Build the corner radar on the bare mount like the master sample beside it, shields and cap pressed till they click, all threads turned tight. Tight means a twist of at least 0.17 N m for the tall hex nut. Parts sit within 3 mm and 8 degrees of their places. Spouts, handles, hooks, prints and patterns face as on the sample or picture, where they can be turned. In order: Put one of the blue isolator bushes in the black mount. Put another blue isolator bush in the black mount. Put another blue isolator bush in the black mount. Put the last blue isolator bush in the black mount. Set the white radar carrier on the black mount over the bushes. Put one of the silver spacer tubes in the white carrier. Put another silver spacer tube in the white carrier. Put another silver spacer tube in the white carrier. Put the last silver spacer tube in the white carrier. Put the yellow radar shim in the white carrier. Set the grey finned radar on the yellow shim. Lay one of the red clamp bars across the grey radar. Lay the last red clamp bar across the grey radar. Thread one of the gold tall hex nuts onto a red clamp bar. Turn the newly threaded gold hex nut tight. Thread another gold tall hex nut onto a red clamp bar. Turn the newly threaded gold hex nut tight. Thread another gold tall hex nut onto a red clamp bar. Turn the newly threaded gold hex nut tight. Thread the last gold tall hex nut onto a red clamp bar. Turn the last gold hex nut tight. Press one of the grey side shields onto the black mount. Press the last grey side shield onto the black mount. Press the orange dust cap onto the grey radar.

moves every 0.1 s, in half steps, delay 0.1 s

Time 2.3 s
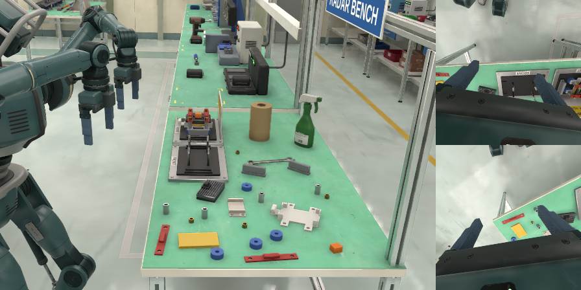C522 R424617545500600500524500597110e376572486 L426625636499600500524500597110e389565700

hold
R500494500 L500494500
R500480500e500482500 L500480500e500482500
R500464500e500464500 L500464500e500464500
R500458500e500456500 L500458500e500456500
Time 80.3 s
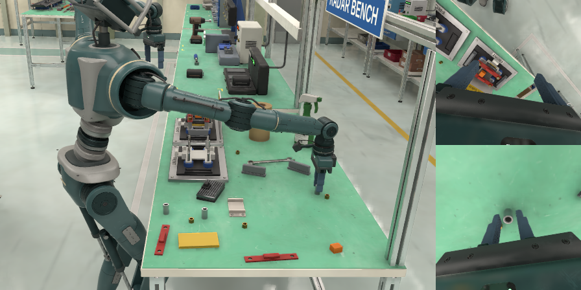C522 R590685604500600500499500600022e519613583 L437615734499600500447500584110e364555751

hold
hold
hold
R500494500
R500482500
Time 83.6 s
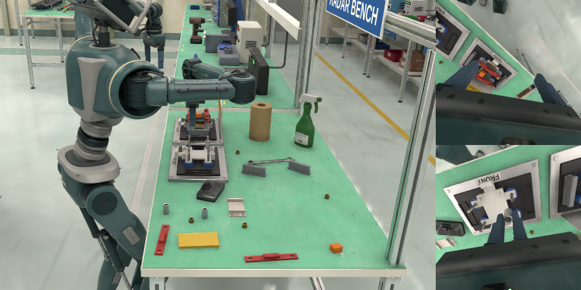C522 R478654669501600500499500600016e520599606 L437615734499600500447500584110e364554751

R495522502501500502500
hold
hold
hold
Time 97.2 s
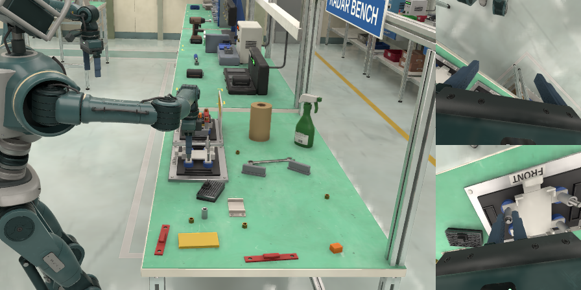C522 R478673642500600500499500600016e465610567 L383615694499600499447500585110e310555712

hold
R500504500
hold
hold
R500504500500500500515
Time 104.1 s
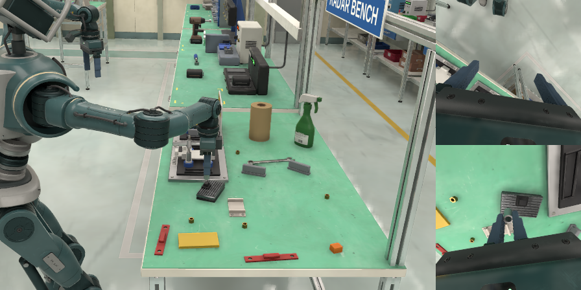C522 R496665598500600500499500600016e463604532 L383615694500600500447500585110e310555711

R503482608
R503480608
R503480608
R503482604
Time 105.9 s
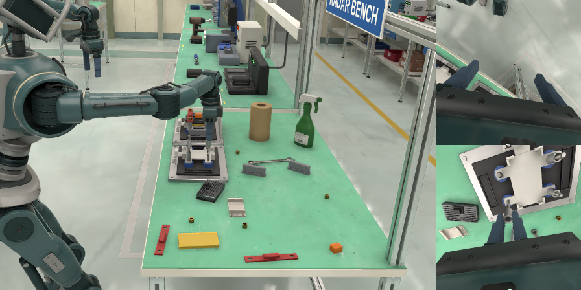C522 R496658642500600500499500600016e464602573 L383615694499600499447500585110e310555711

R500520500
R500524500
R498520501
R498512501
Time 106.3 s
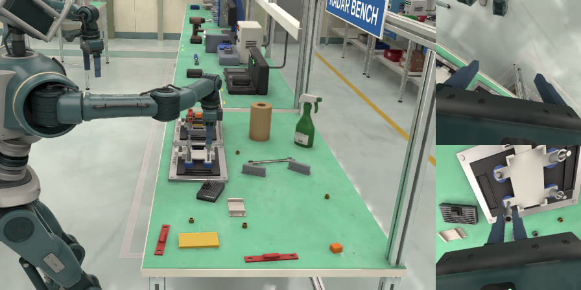C522 R496662642500600500499500600016e464604573 L383615694499600499447500585110e310555711

hold
hold
R502512499
R502528499
R500544500
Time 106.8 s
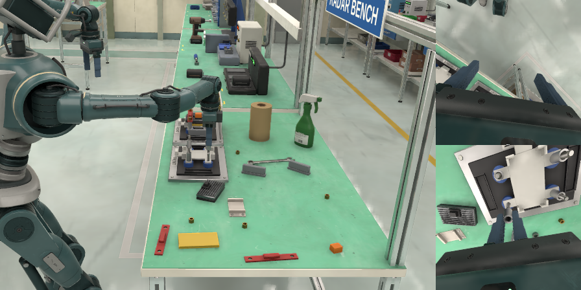C522 R496664642500600500499500600016e464606573 L383615694500600500447500585110e310555711

R500552500
R499544498
R500526500
R500510500
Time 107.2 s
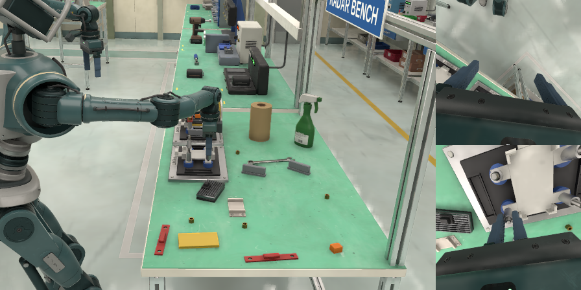C522 R496673642500600501499499600016e463610574 L383615694499600499447500585110e310555711

hold
hold
R500504500500500500515
hold
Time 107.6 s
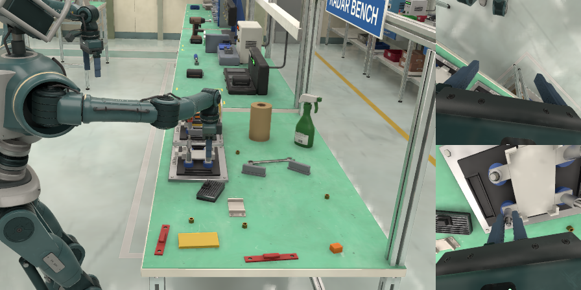C522 R496674642501600500499500600020e463610574 L383615694500600500447500585110e310555711

hold
hold
R500496500
R500486500
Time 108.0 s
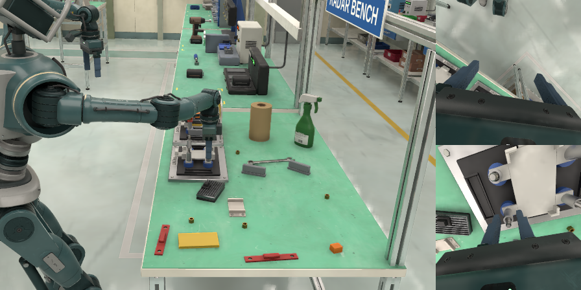C522 R496674642501600500499500600031e463610574 L383615694499600499447500585110e310555711

R499470498
R500450496
R500440491
R498446472
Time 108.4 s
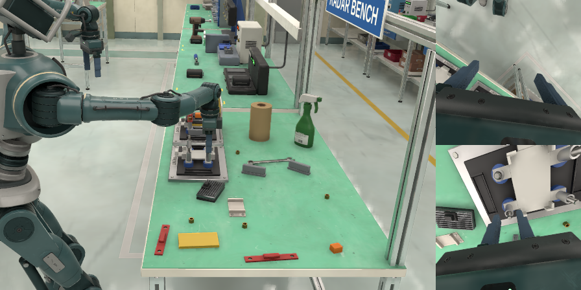C522 R496665642501600501499499600031e464606572 L383615694499600499447500585110e310555711

R497462449
R497486425500498500500
R495504412
R496516403499496503500
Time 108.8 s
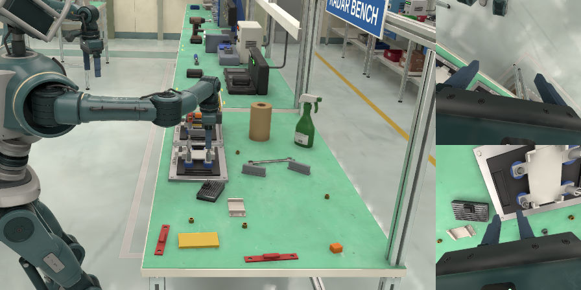C522 R495661627501600501498499600031e466604556 L383615694499600499447500585110e310555711

R495516397
R495516392
R493516393500498500500
R495518392500496500500
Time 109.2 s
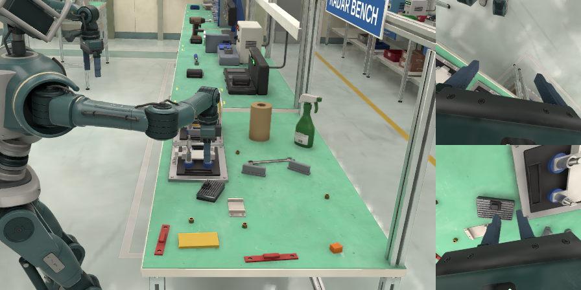C522 R495664605500600501496499600031e464605535 L383615694499600499447500585110e310555711

R496516394e468498409
R495516392498496501500e462494412
R494516395
R494518395
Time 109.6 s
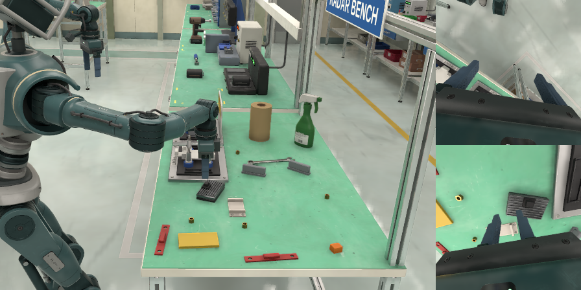C522 R494668582500600501493499600031e456604516 L383615694499600500447500585110e310554712

R496516394500498500500
R496514394500496500500
R494514395
R495516392498498501500
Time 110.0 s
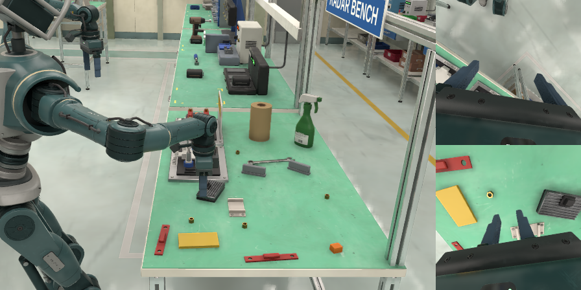C522 R493671559500600501492499600031e445603501 L383615694499600499447500585110e310554712

R496516394
R496514405500498500500
R496512414500498500500
R498510437
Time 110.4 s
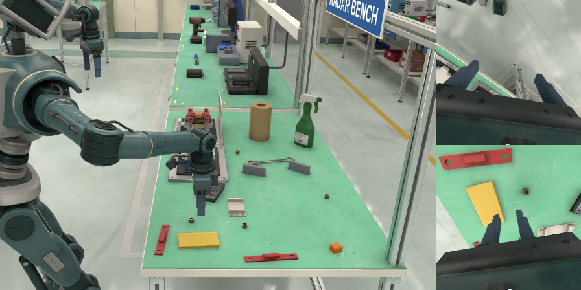C522 R492674538500600501490500600031e434601492 L383615694500600499447500585110e310554712

R499506463
R499502483
hold
R500500500
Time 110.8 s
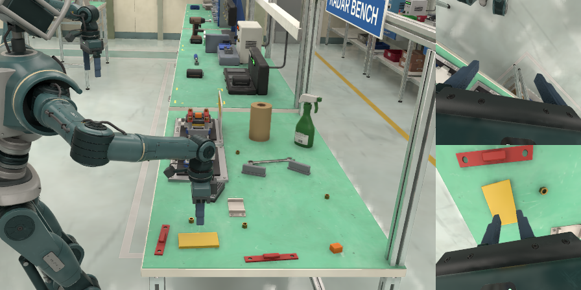C522 R492675533500600500490500599031e432601490 L383615694499600499447500585110e310554712

R500500500500498500500
hold
hold
R499508498500500500540
R500518496501500502540
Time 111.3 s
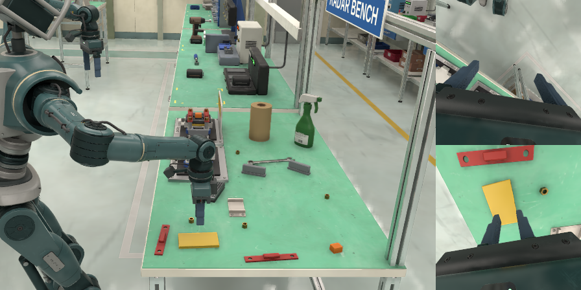C522 R492675533500600500489500599031e432601490 L383615694499600500447500585110e310554712

R500526491501500502540
R500528489500500500536
R499530487
R500532489
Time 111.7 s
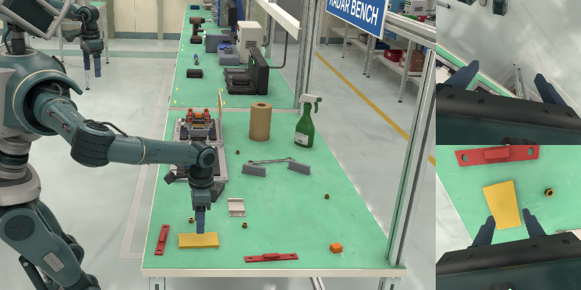C522 R492680531500600500489500599064e432601490 L383615694499600500447500585110e310554712

R500532491
R499532492
R498528496
R499522498
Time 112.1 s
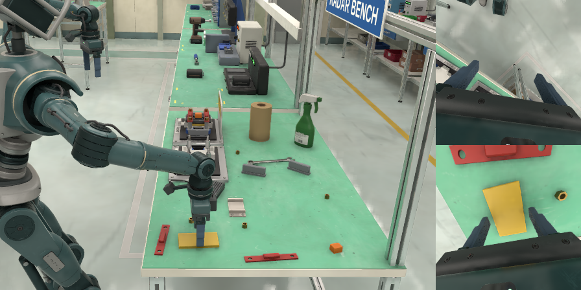C522 R492687529500600500489500599077e433602491 L383615694499600500447500585110e310554712

R500512500
hold
hold
hold
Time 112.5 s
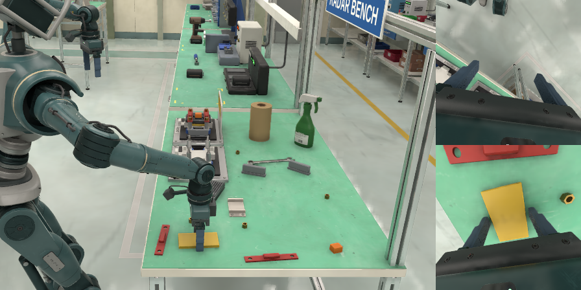C522 R492690529500600500489500599077e434602492 L383615694499600499447500585110e310554712

hold
hold
R502498499
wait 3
R501500502500500500460
R501500502500500500460
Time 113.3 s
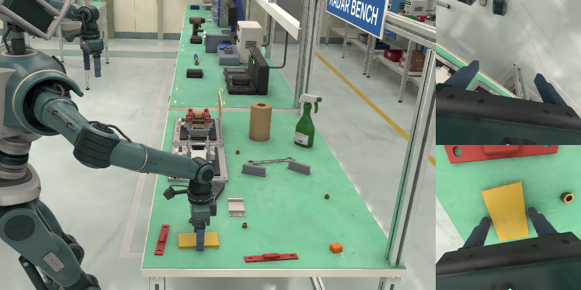C522 R492689529500600500489500599077e434602492 L383615694499600500447500585110e310554712

R500500500500500500460
R500500500500500500460
R500500500500500500490
R500500500500500500490
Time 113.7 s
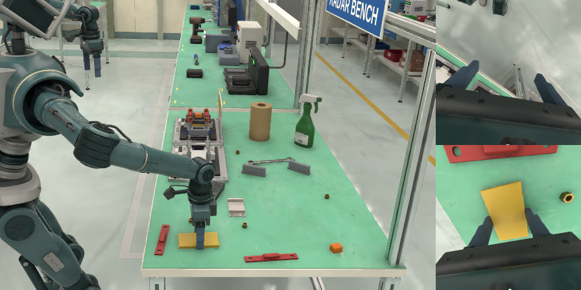C522 R492689529500600500489500599063e434602492 L383615694499600500447500585110e310554712

R500494500500500500490
R498482501
R500464504
R499444512
R498440529
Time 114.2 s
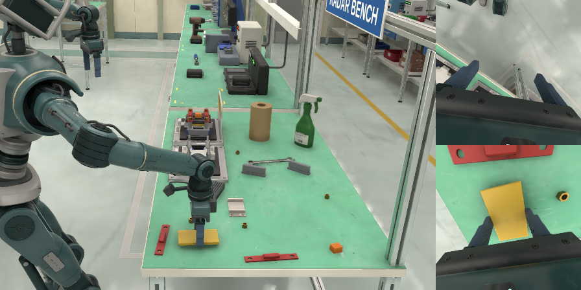C522 R492684530500600500489500599063e432601490 L383615694499600500447500585110e310554712

R499452551
R498470573500502500500
R497478591
R495482601
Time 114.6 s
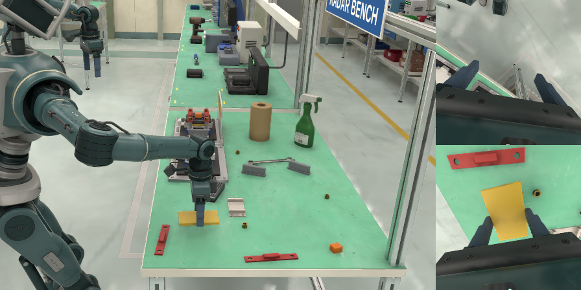C522 R491675542500600500490500600063e437602494 L383615694499600500447500585110e310554712

R495484605
R497484605500502500500e554506552
R497484605e556500560
R498482606500502500500
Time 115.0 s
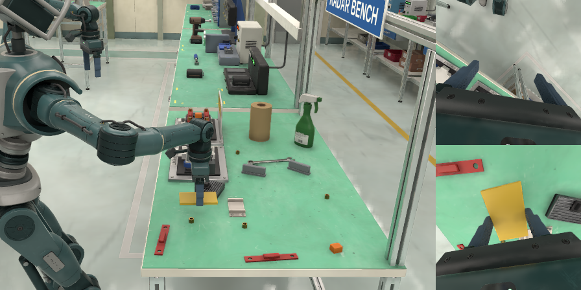C522 R490671565500600500491500600063e448604505 L383615694499600500447500585110e310554712

R498484606
R497484605
R497484605502502499500
R496482607
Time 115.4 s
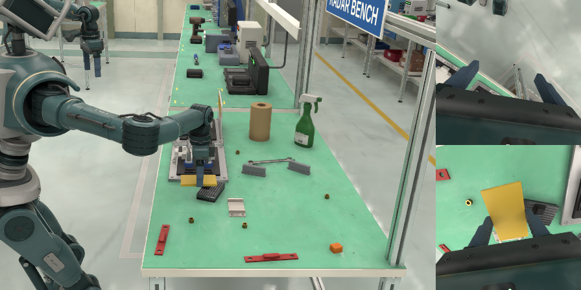C522 R490668587500600500492500600063e458605521 L383615694499600500447500585110e310555712

R497484605
R498484606500502500500
R498484606
R498482606e517488596
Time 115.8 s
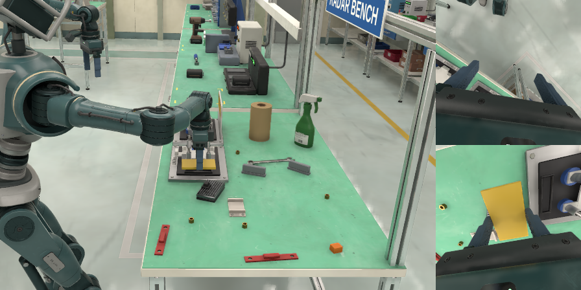C522 R489664610500600500493500600063e465605541 L383615694499600500447500585110e310555712

R497482605502502499500
R498482606
R498484606
R498484602
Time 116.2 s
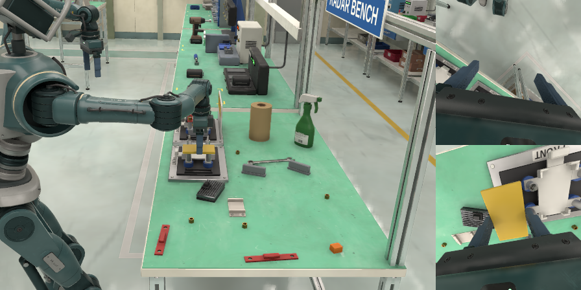C522 R488661633500600500494500600063e466603563 L383615694499600500447500585110e310555712

R497484600502502499500
R496492583
R498502564
R501512541
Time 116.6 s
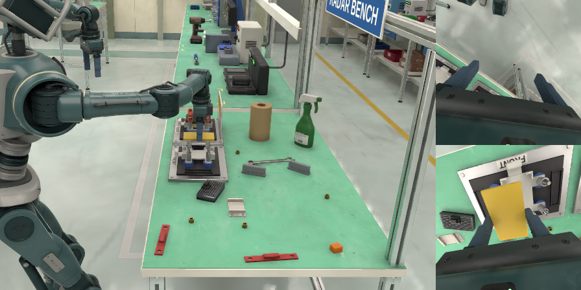C522 R487658652500600501495499600063e461603582 L383615695499600500447500585110e310555712

R501522522
R501520506
R500510500
R500502500
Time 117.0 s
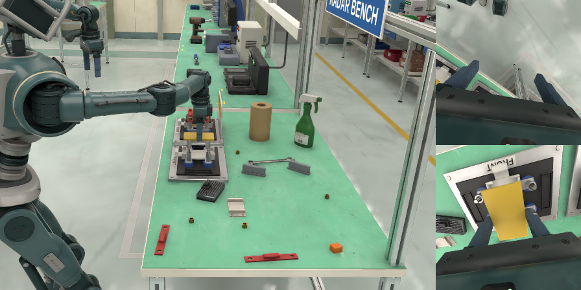C522 R487662656500600501495499600063e460604585 L383615694499600500447500585110e310555712

hold
hold
hold
R500508500498500501500
R498520501
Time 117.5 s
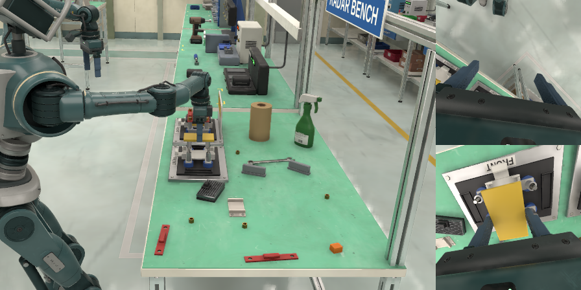C522 R487663656500600501495499600063e460605585 L383615694499600500447500585110e310555712

R498536501
R500548500
R500546500
R501534502
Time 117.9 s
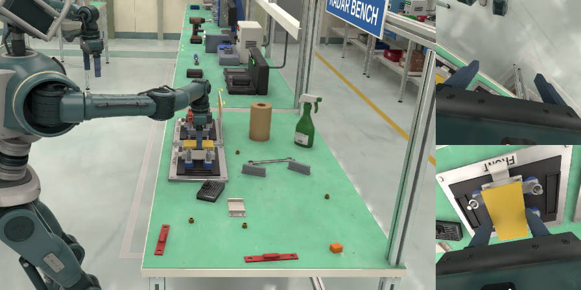C522 R487672657500600500495500600063e459609586 L383615694499600499447500585110e310555712

R501522502
R500516500
hold
hold
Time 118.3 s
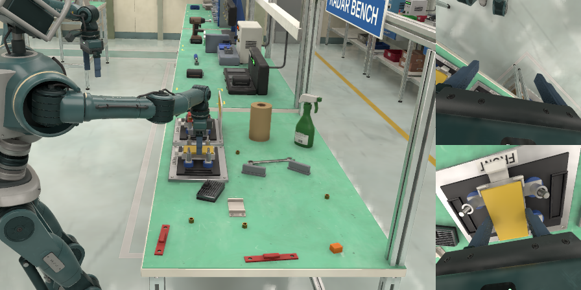C522 R487676657500600500495500600063e459611587 L383615694499600500447500585110e310555712

hold
R498506501
R500514500
R500516500
R500512500
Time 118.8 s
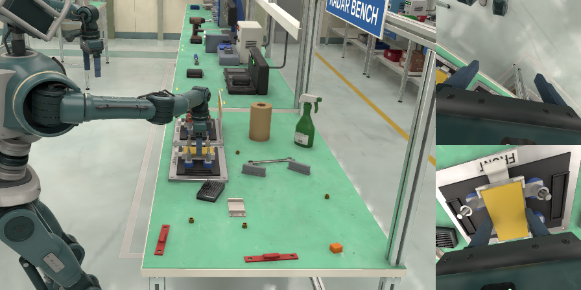C522 R487677657500600500495500600063e458612587 L383615694499600499447500585110e310555712

hold
hold
R500502500500500500514
hold
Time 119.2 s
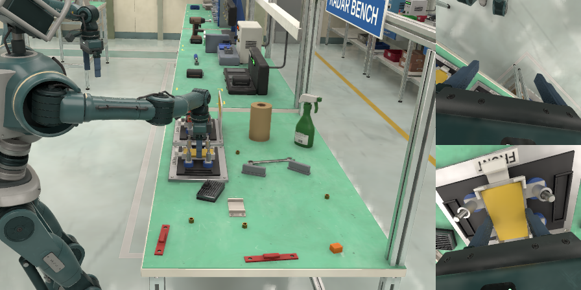C522 R487678657500600500495500600064e458612587 L383615694499600500447500585110e310555712

hold
hold
R500498500
R500488500
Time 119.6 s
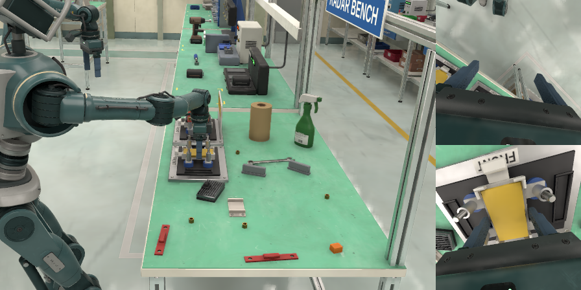C522 R487679657500600500495500600077e458612587 L383615694499600500447500585110e310555712

R500472500
R500446500
R500426500500502500500
R500416500500518500500
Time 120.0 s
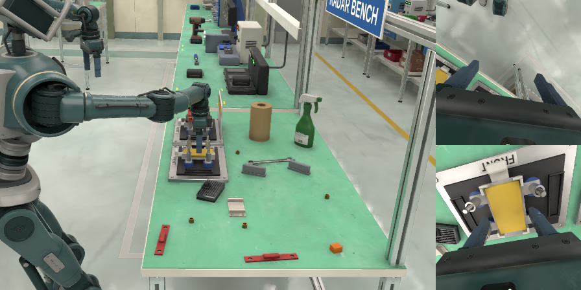C522 R487668657500600501496499600077e459607586 L383615694499600499447500585110e310555712

R501416497500536500500
R503430483500546500500
R505450467500552500500
R510482449500556500500
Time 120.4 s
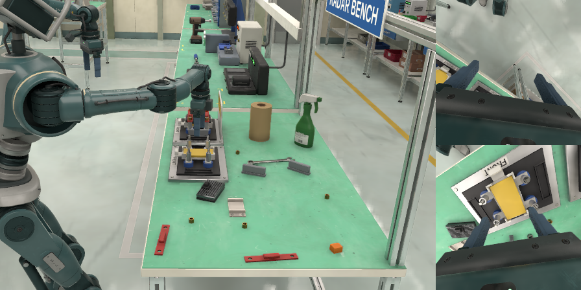C522 R487654653500600501527499596077e461600582 L383615694499600499447500585110e310555712

R510510436498558501500
R513530426498564501500
R513536422500568500500
R514538419500570500500
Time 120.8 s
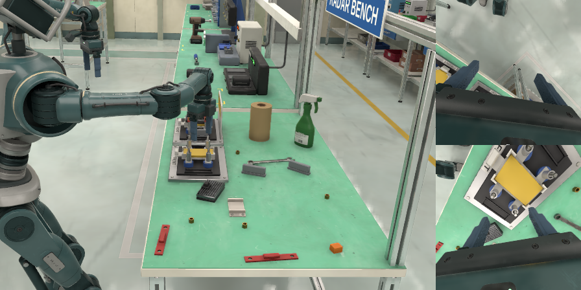C522 R490658639500600500567500574077e465602567 L383615694499600499447500585110e310555712

R514536419501570502500
R513534422501570502500
R513534422500570500500
R513534422498570501500
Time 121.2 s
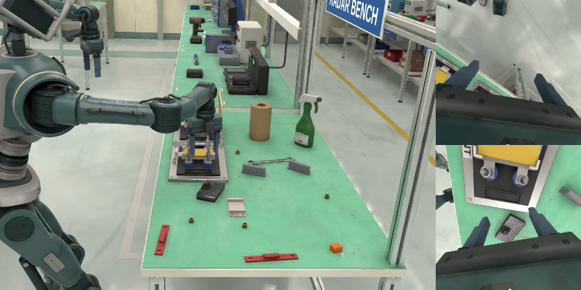C522 R493665622500600500595500532077e466606551 L383615694500600499447500585110e310555712

R514536419498570501500
R512534424500566500500
R512530431500562500500
R509524448500548500500
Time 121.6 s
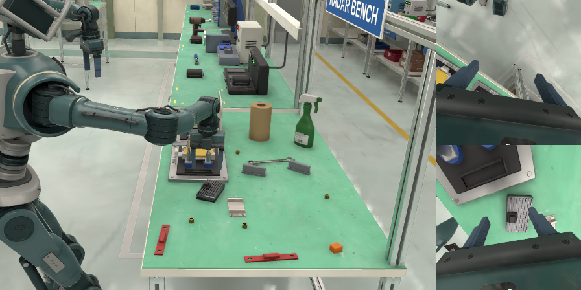C522 R496673605500600500599500483077e464609537 L383615694500600499447500585110e310555712

R506514469500528500500
R502506486500514500500
hold
R500500500
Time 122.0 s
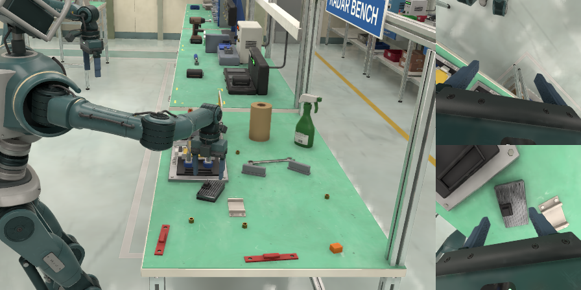C522 R497675601500600500595500470077e463609534 L383615694499600499447500585110e310555712

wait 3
R507510497
R513520494
R513532494500502500500
R510538498
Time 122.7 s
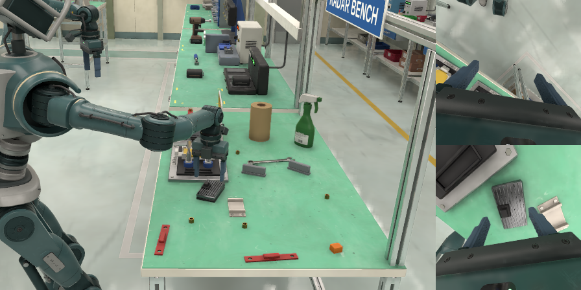C522 R498677601500600500595500470077e463611534 L383615694499600500447500585110e310555712

R505540498
R502538499
R500534500
R500528500e501504506
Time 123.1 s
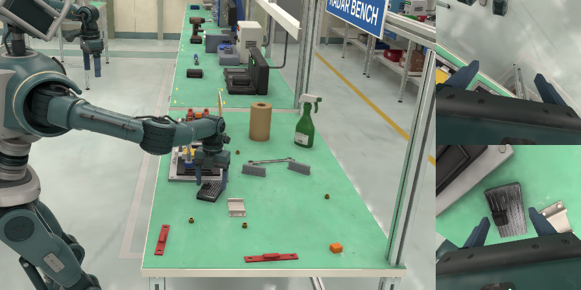C522 R499686600500600500595500469077e463614536 L383615694499600500447500585110e310555712

R500516500
hold
hold
hold
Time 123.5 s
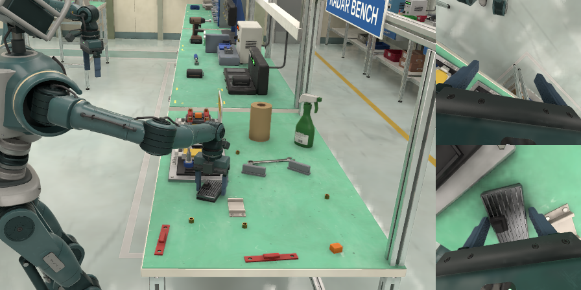C522 R499689600500600500595500469077e463614536 L383615694499600500447500585110e310555712

R500500500500500500460
R500500500500500500460
R500500500500500500460
R500500500500500500460
R500500500500500500490
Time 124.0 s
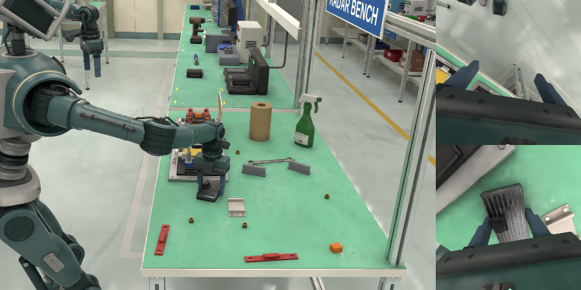C522 R499689600500600500595500469064e463614536 L383615694499600499447500585110e310555712

R500500500500500500490
R500494500500500500490
R500482500
R500460500500490500500
R500434500500470500500
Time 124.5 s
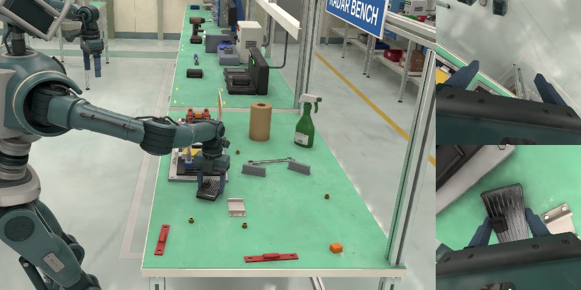C522 R499685600500600500596500472064e463613535 L383615694499600499447500585110e310555712

R500412500500452500500
R500402500500442500500
R500408504500440500500
R499420512500446500500
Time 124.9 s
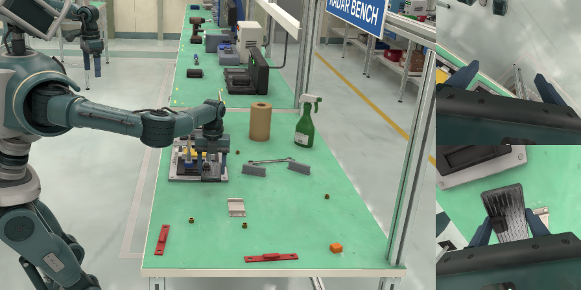C522 R499666600500600500599500511064e463605533 L383615694499600499447500585110e310555712

R494438529498450501500
R488460551498452501500
R485480573500450500500
R482492587500442500500
